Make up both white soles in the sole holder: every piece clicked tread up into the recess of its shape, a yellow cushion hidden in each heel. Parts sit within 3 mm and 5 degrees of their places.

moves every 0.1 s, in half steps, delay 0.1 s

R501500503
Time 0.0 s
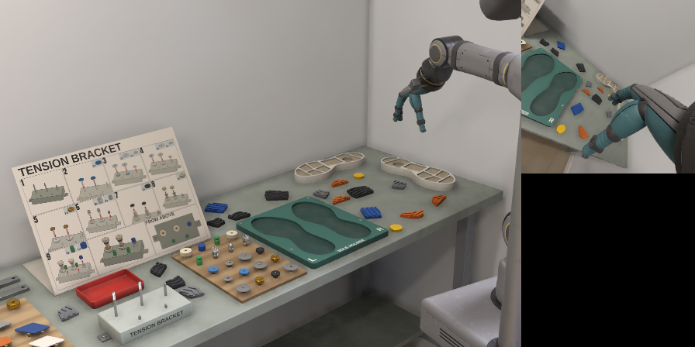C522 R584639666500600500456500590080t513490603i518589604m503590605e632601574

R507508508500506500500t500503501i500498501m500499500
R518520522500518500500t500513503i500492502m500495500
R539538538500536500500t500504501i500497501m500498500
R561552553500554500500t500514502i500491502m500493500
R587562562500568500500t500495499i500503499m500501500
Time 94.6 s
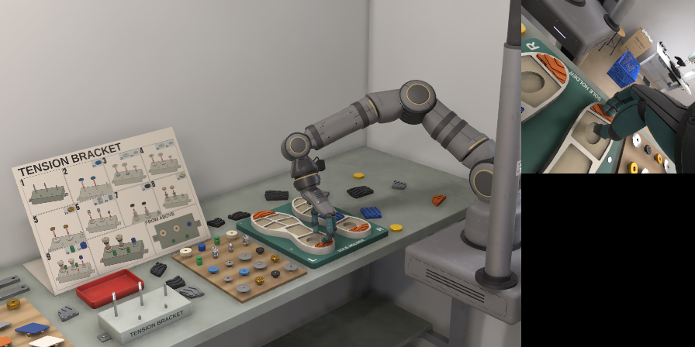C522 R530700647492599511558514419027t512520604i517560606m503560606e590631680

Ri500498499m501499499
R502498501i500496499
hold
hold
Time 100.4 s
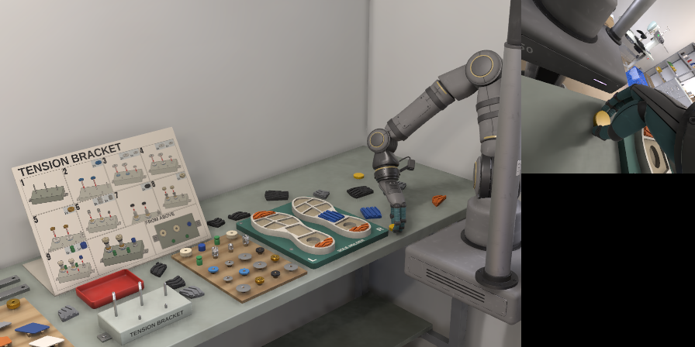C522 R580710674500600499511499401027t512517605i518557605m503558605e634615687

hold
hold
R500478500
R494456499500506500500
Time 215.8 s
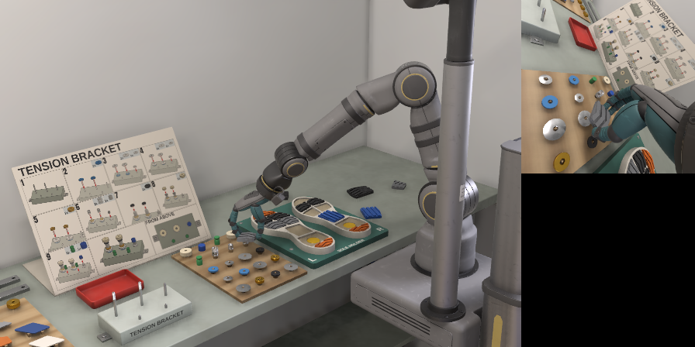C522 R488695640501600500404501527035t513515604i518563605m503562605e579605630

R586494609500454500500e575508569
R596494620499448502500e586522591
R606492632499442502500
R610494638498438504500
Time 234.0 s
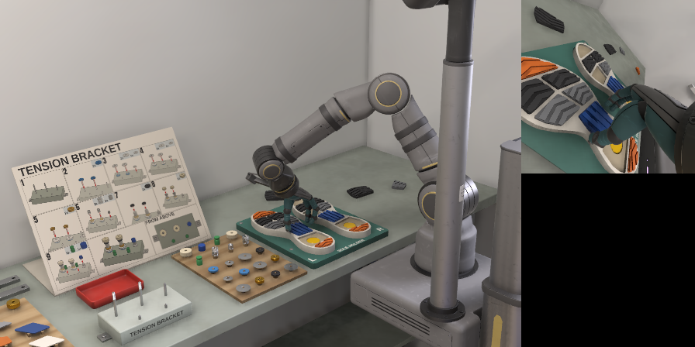C522 R517699662496600498578505562054t512506605i518572605m503572605e568612640

R462492478
R462506478
R472520484
R486528493
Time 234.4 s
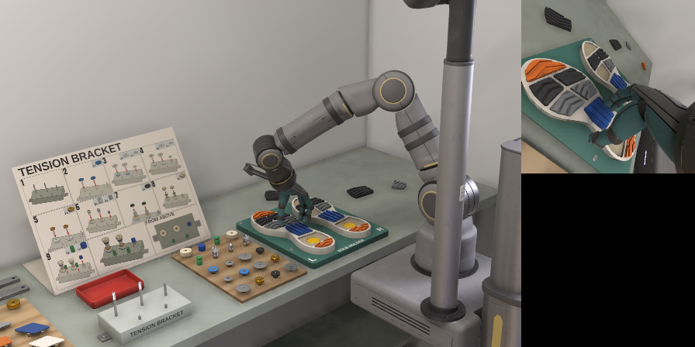C522 R512697659489599491577514562054t512506605i518572605m503572605e569612641

R496530500
R499526502
R500526500
hold
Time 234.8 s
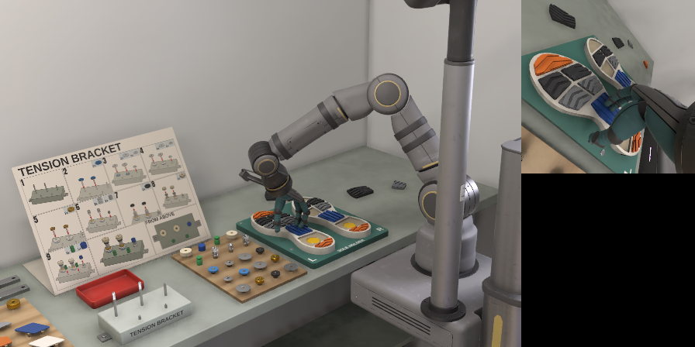C522 R511700658489599492578513562053t512506605i518572605m503571604e566614642

R500520500m501502501
R499512502i500502501
R499498502m501503502
R499492502
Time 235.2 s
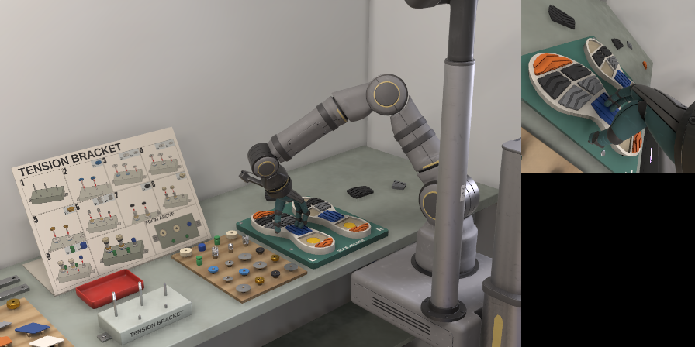C522 R511700658490599494578512562052t512506605i518571605m503571604e566614641

R499492502i499503501m500503502
Ri499502500m500503501
Ri500499500m500502500
Rm500500499
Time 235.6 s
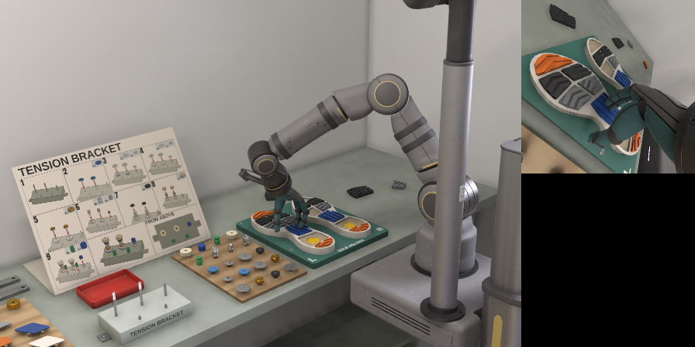C522 R510699658489599492577513562055t512506605i517574606m504574607e567614641

Rm500498499
R503496504500498500500t500502500
R509488518500494500500t500504500i500497500m500495500
R517478538500488500500m500495500
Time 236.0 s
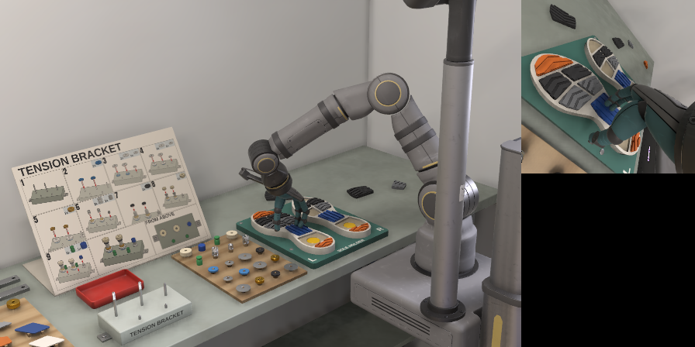C522 R511699658489599491577514562053t512506605i518572606m504573605e567614641

R533472568501476498500t500504500i500497500
R548474596501464498500t500502500i500499500m500499500
R565478620504454497500t501506499i500497499m500498499
R579482636504446497500t501500500i500500499m500499500
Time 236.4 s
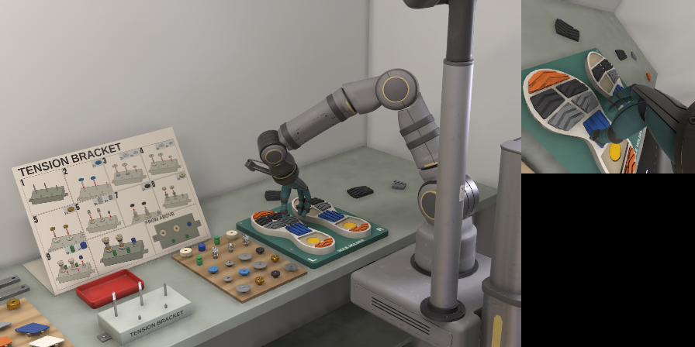C522 R515695668491599490569513572046t512510605i518569606m504568606e572611640

R593486641504440497500t500504500i500497500m500498500
R601488638505434498500t500498500i500500501m500501500
R610492632506430496500
R619494625506426496500i500501500
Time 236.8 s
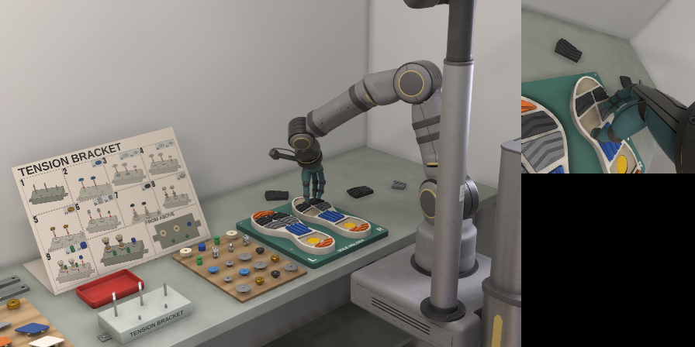C522 R529693690495599490543512590042t513512604i518567606m504567605e582606638

R628496616505424498500
R633498605507424499500
R632500589506426501500
R626500575506430501500
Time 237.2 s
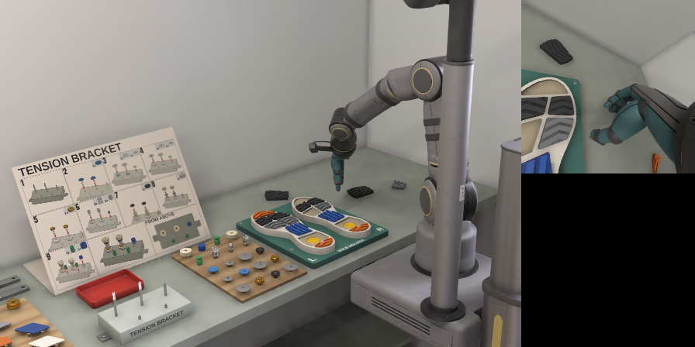C522 R548693707500600491504509599045t513511604i518568606m504568605e590603633

R621502561506434501500e546500506
R618502550506438501500e557504515
R619502544507440499500e573508524
R629502538506436501500e596516528
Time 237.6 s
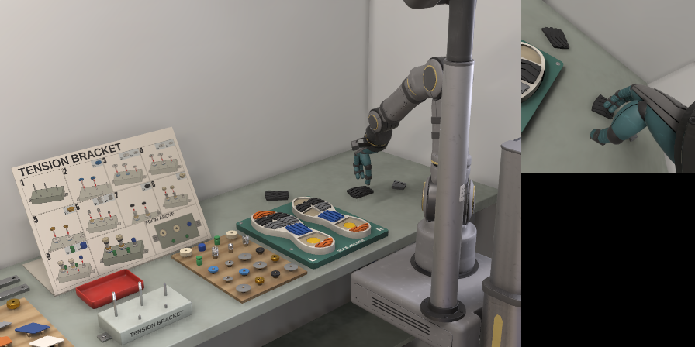C522 R566694716502600493470507595045t513511604i518568606m504568605e596603633

R642502534507430504500e622528528
R656506523506422505500
R670508514506418505500
R671512503506420505500
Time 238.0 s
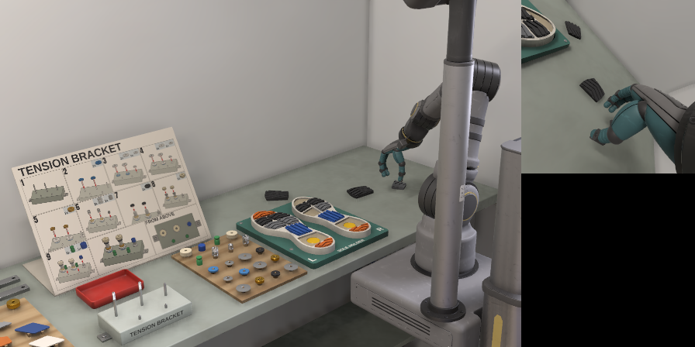C522 R588695721502600496437504578045t513511604i518568606m504568605e613607637

R662516494504426504500
R642520489503436504500
R615522486502448501500
R581522487502462501500
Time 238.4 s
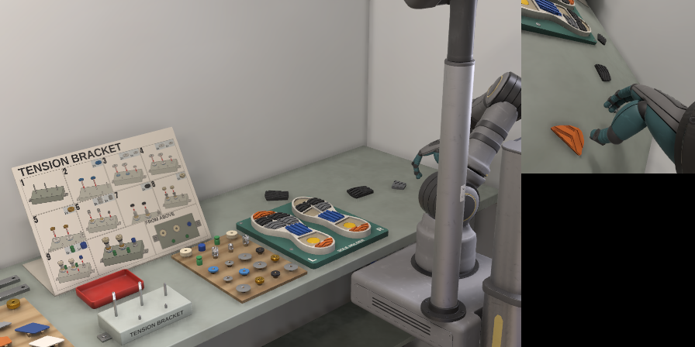C522 R612697721500600500412500548045t513511604i518568606m504568605e633617640

R545514491
R520508496
hold
hold
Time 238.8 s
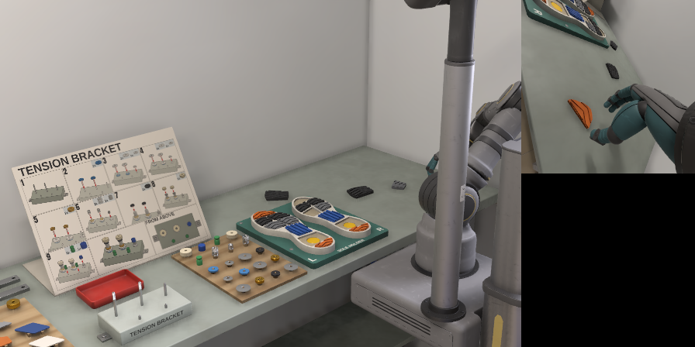C522 R620699720499600500407499536045t513511604i518568606m504568605e640623641

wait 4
R497498501
hold
hold
R497500501
hold
hold
hold
R485514490498500499500
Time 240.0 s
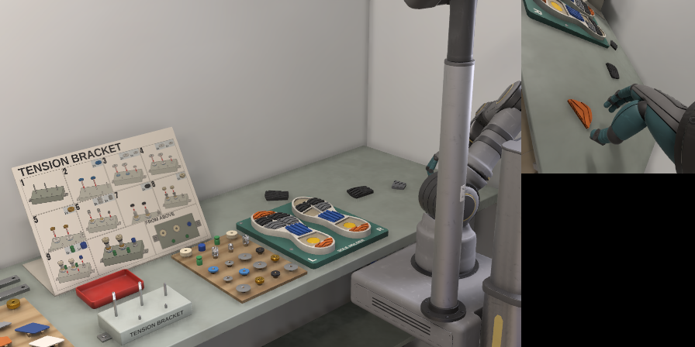C522 R620699720500600500407500536045t513511604i518568606m504568605e639623641

R471530481
R465544471
R471548469
R480546477
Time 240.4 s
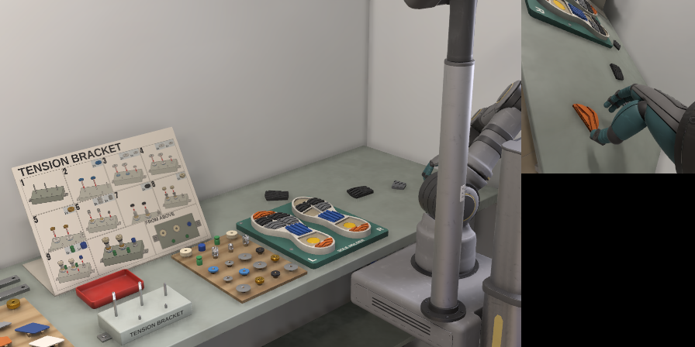C522 R616703717500600500407500536045t513511604i518568606m504568605e639622641

R488542487
R494530495
hold
hold
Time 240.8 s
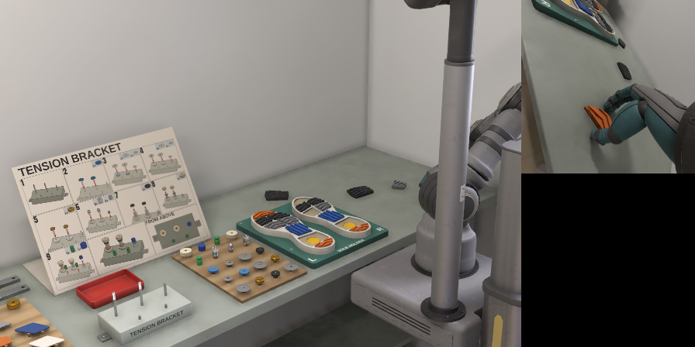C522 R615710715500600499407500536045t513511604i518568606m504568605e640623641

hold
R499500502t500503500i500497500m500497500
R499498502t500509500i500492500m500492500
R499496502t500512500i500488500m500488500
Rt500511500i500488500m500488500
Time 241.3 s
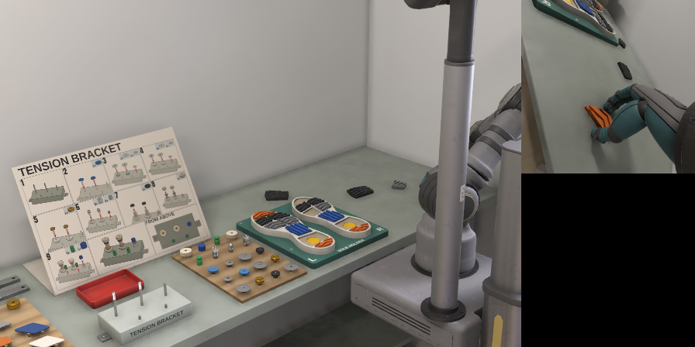C522 R615710715500600499407500536035t513515604i518564606m504563605e641624641

Rt500510500i500488500m500488500
Rt500498500i500496500m500501500
Rt500503499i500498499m500500499
R500500500t501509497i500497498m500499498
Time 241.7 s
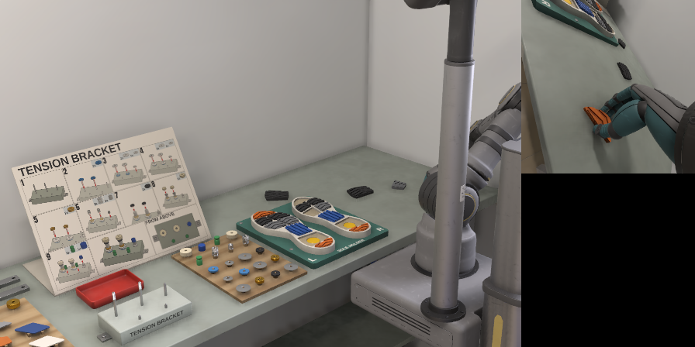C522 R615709715500600499407500536025t513518605i518555606m504557606e640623641

Rt501513497i500495498m500496499
Rm500496499
R500500500i499493498m500495499
hold
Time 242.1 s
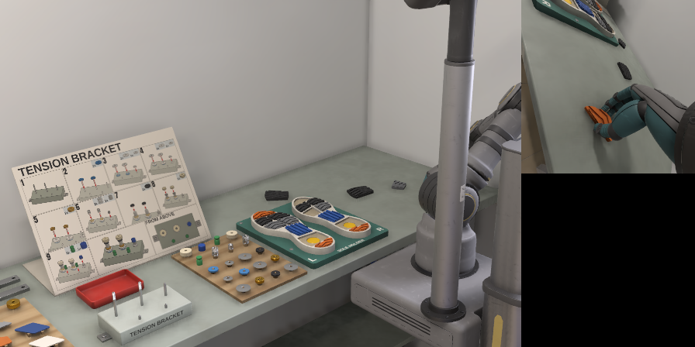C522 R615709715500600499407500536023t513521604i518556605m504557606e640623641

hold
R496480500
R485460499500502500500
R451444495500504500500
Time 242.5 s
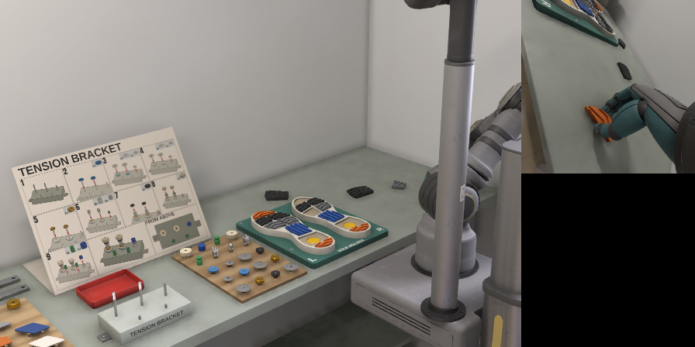C522 R615708714500600499407500536022t513521604i517555605m503557606e640623640

R411444493500506500500
R370454491500506500500
R346464490500506500500
R332474487500508500500
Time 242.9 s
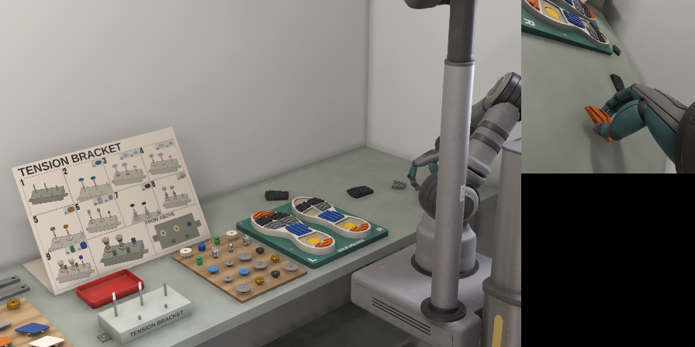C522 R601700713500600500408500539022t513521604i517555605m503557606e634617638

R327480487500508500500
R324484485500508500500
R324488485499508502500
R324492485499508502500
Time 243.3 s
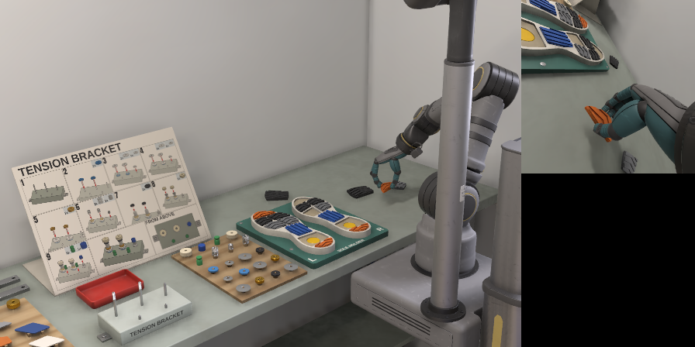C522 R575697711501600500410501543022t513521604i517555605m503557606e623611639

R326494486501508503500
R326498486502510501500
R326500486502508501500
R332504487502508501500
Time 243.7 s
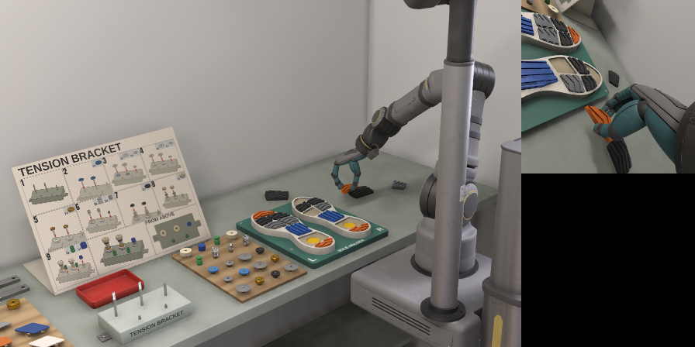C522 R548696709501600499412501547022t513521604i517555605m503557606e611608643

R344508489501508503500
R372514492
R403518493502506501500
R441516497
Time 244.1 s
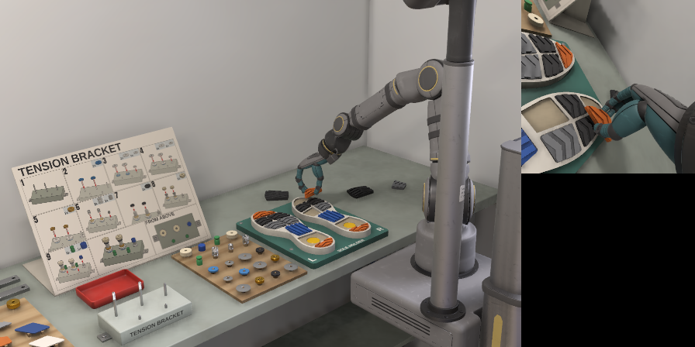C522 R525698707500600499413500550022t513521604i517555605m503557606e597609649

hold
hold
hold
hold
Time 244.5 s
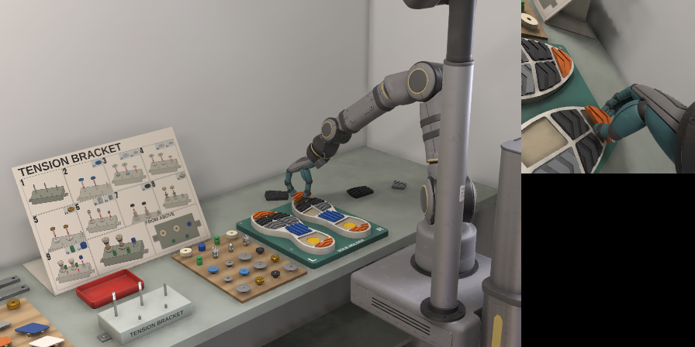C522 R519699706500600500414500551022t513521604i517555605m503557606e591610650

hold
hold
hold
R501500503
hold
Rt499511497m500495498
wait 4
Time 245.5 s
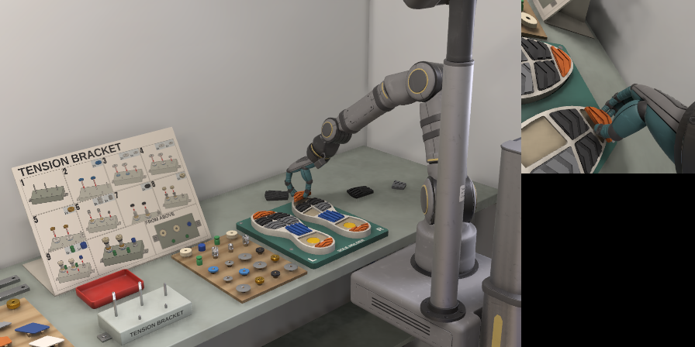C522 R519699707500600500414500551023t512521604i517555605m503557605e592610650

hold
R498502499495500488500
R495504497488500478500
R495506497488500478500
R496508500
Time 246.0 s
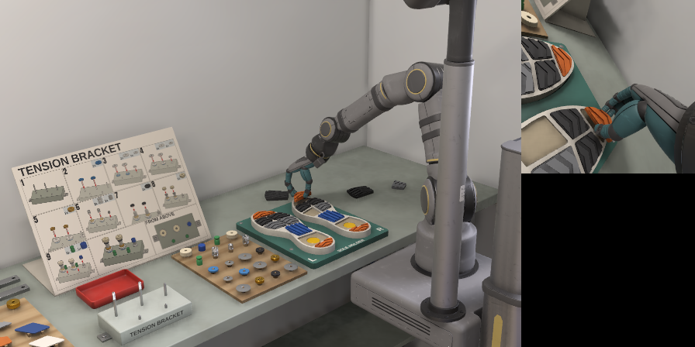C522 R519700706504600498414505551023t512521604i517555605m503557605e590611650

R500510500t502511498
R500508500
R500506500501500498500
hold
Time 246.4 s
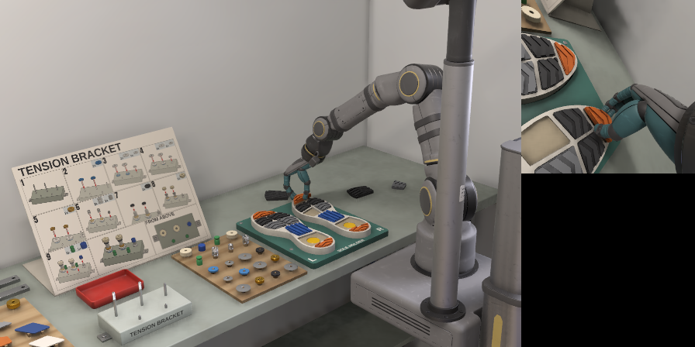C522 R519701706510599495415512551023t513521604i517555605m503557605e587612651

hold
hold
hold
hold
hold
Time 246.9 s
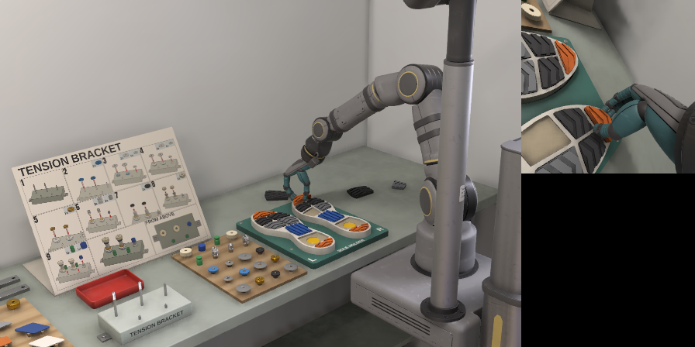C522 R519702706511599495415512551023t513521604i517555605m503557605e586612651

hold
Rt500506499i500497499m500498499
Rt499500500i500499500m500499500
Rt500499500i500501500m500501500
Rt500499500i500502500m500502500
Rt500499500i500503500m500503500
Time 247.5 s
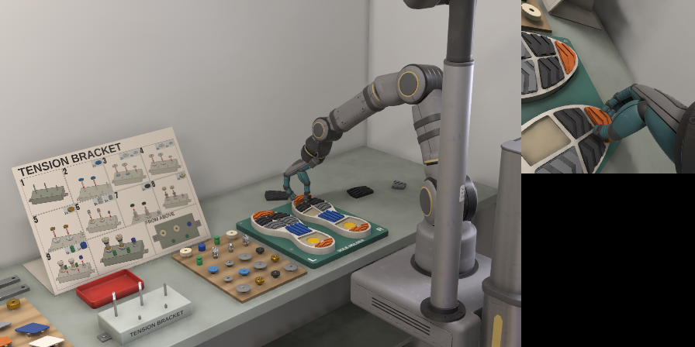C522 R519702706511599495415512551025t513518605i517556605m503557605e586612651

Rt500498500i500504500m500503500
Rt500496500i500505500m500505500
Rt500498500m500505500
Rm500505500
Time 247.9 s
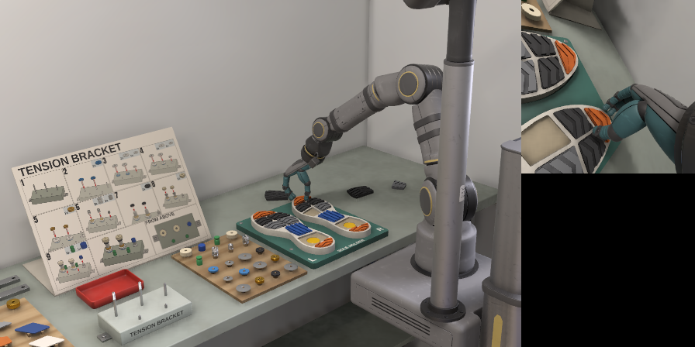C522 R519702706511599495415512551032t512516605i517561605m503561605e586612651

Rm500501500
R501492503m500499500
R501478503498500499500
R504470500496500500500
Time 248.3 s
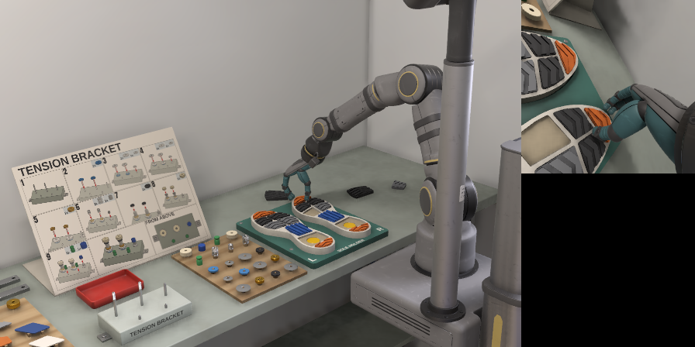C522 R519701706511599495415512551034t512516605i517562605m503563605e586612651

R514472494
R526482488
R536494482498500499500
R534506486
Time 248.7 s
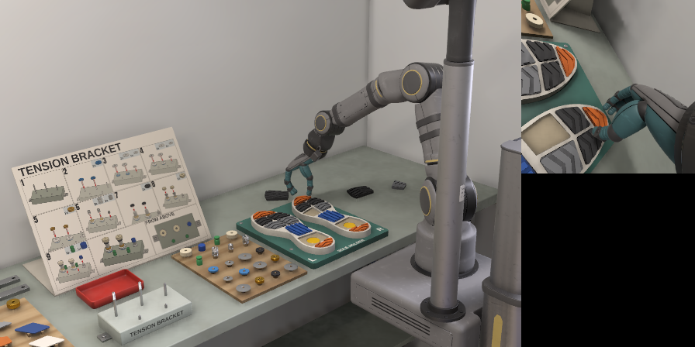C522 R521697705511599493415513551034t512516605i517562605m503563605e588610649

R525520490
R512528495
R504532500
R500528500
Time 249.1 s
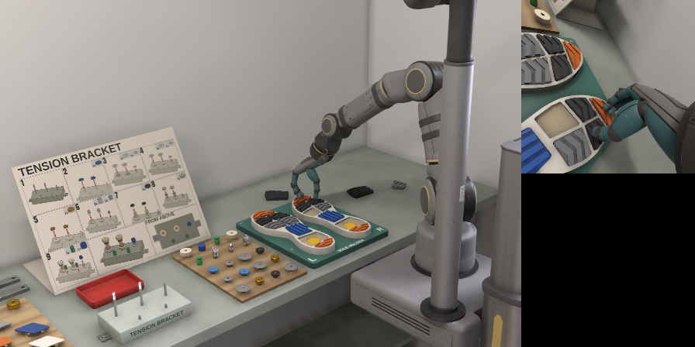C522 R525700704511599493415513551034t512516605i517562605m503563605e590609647

R503526499
R503524499i500502501
Ri500503501
R505512498i500504502m500503502
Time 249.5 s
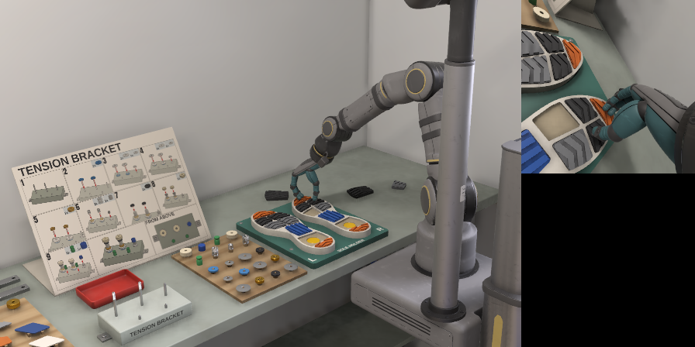C522 R524701704510599494415511551031t512516605i518560604m503560604e590609648

R505498498i500505502m500504502
R505492498i501506502
R503492499m501504501
hold
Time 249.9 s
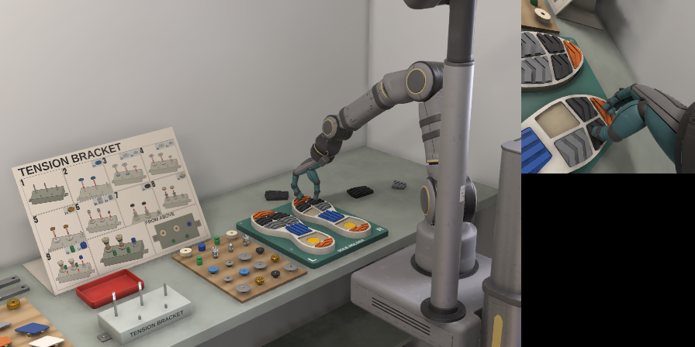C522 R525700703511599493415513551034t512516605i518563606m503563606e590609648

Ri500502500m500500499
Ri499498499m500498499
hold
R499498502t500497500i500500499m500502500
R495488513500496500500t500492500i500507500m500508500
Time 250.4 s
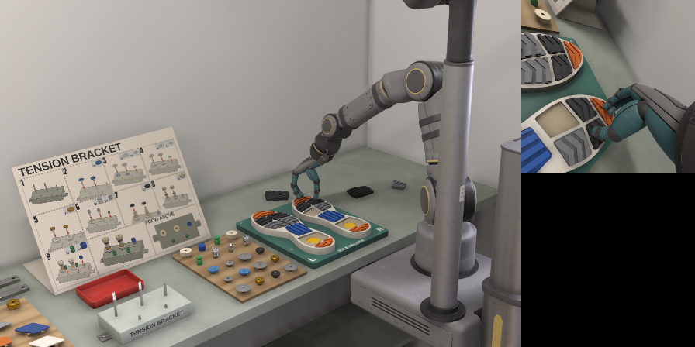C522 R525699703511599493415513551035t512516605i518564605m504563605e590609647

R488476528501492503500t500487500i500513500m500513500
R475470554504486506500t500483500i500517500m500516500
R463472582504480509500t500482499i500515500m500518500
R450480607505474512500
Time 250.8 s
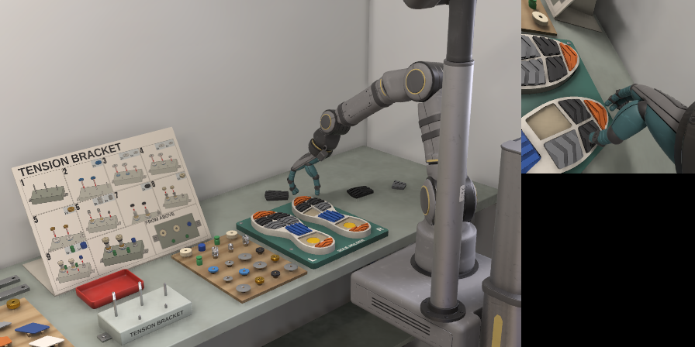C522 R523697707511599494413512548059t512504605i518576606m504575605e590610649

R443490626506470514500i500506499
R442502628506468514500
R447512619506470514500
R459524594505478512500i500501500
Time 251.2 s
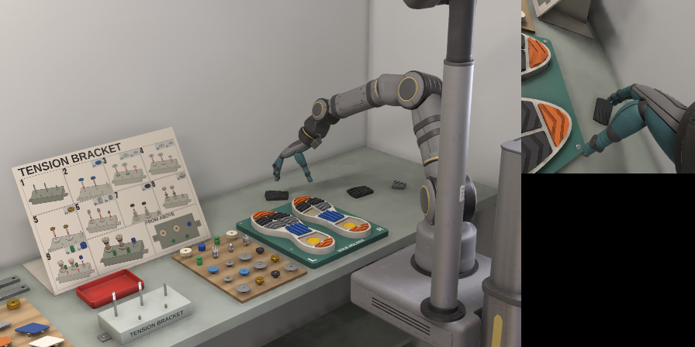C522 R515694724505600497406506535080t512491604i518587605m504588605e588621664

R470530568504484509500
R482526540
hold
hold
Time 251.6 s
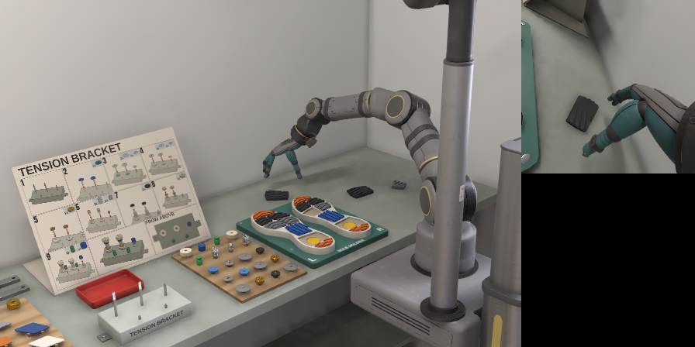C522 R509698737500600500403500524080t512491604i518588605m504588605e583635674

hold
hold
hold
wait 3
R490514488500498500500
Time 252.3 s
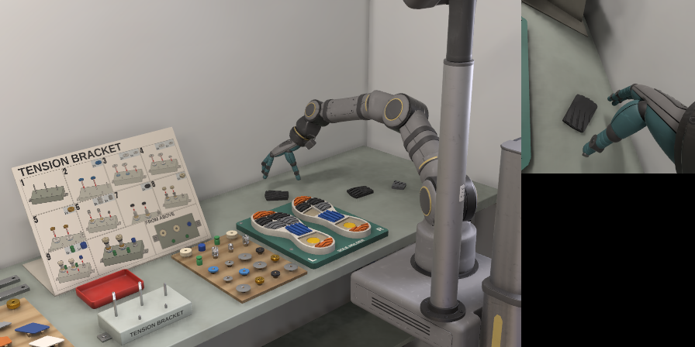C522 R509699738500600500403500524080t512491604i518588605m504588605e583637674

R480528478500496500500
R476542468
R479546467500496500500
R488546476
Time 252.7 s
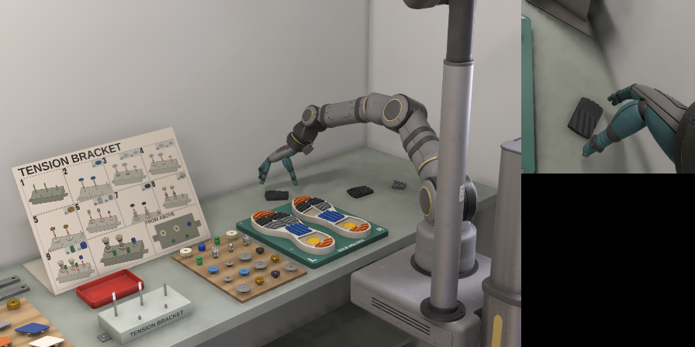C522 R506703734500600500403500522080t512491604i518588605m504588605e582637674

R494542486
R498530495
hold
hold
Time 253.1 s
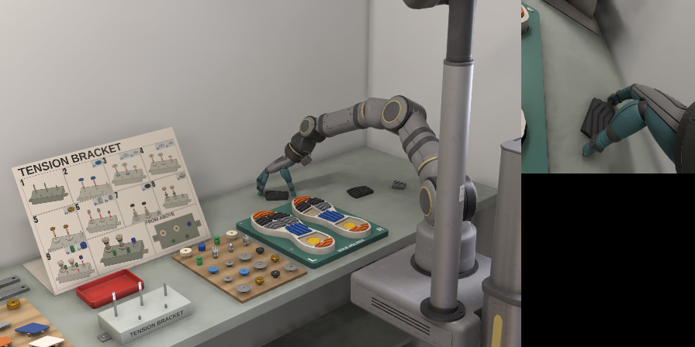C522 R505710732500600500402500521080t512491604i518588605m504588605e582638675

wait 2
Rt500508501i500495501m500495500
R500496500t500513501i500489501m500489500
Rt500513500i500488500m500488500
Rt500510500i500490500m500488500
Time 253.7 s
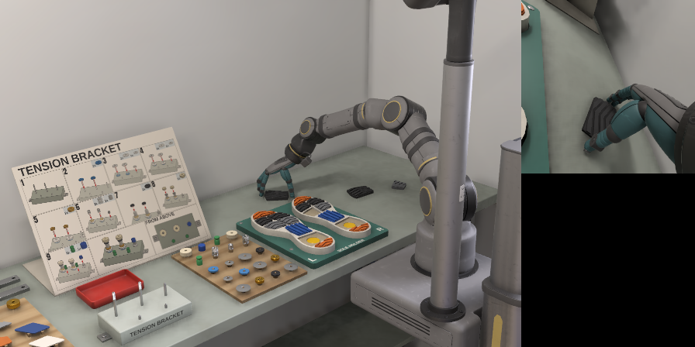C522 R505710732500600500402500522072t512498605i518582606m504583605e582638675

Rt501500500i500503500m499500500
Rt500505501i500502501m500501500
Rt500511501i500498501m500500499
Ri500495501m500497500
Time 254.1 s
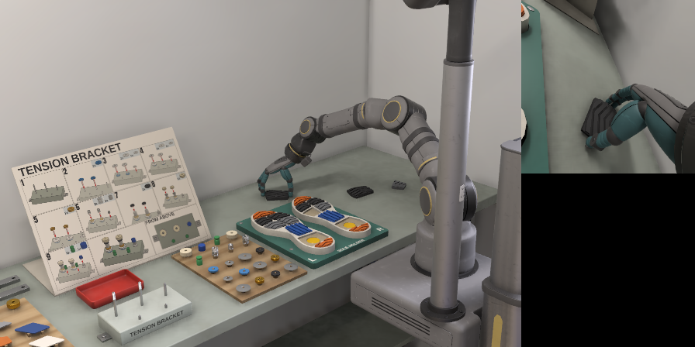C522 R505710732500600500402500522067t513500605i518580606m503580605e582638675

R502488501i500494500m500494500
R503468499500502500500
R508444488500514500500
R521430468500536500500t499509500
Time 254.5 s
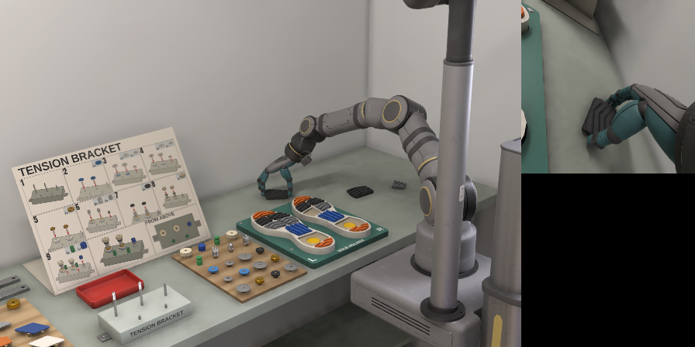C522 R505708732500600500402500522064t513502605i518578606m503580605e582637674

R537428445498560499500
R553440426498580499500
R563452415498592499500
R567464411500598500500
